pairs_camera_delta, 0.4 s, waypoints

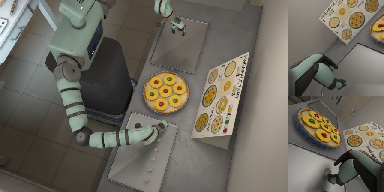R 95 171 1280, 10 39 92, 75 -63 19, 18, tips 13 18 104, 13 61 105, 5 36 62. L 196 -355 1390, 9 38 92, -94 -27 20, 24, tips 13 -14 105, 13 -65 106, 5 -37 62. Base. Camera 1293, -9 -38 -92

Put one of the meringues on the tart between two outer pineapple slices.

R: position x=+1 y=+4 z=+9 rotation rx=+0.3 ry=-0.2 rz=+0.3 grip=-3 thumb thumb_x=+0 thumb_y=+3 thumb_z=+0 index index_x=+0 index_y=-3 index_z=+0 middle middle_x=+0 middle_y=+0 middle_z=+0 | L: position x=+1 y=+0 z=+0 grip=-1 thumb thumb_x=+1 thumb_y=+0 thumb_z=+0 index index_x=+0 index_y=-1 index_z=+0 middle middle_x=+0 middle_y=+0 middle_z=-1 | base forward=+1 left=+1 turn_left=+0.0
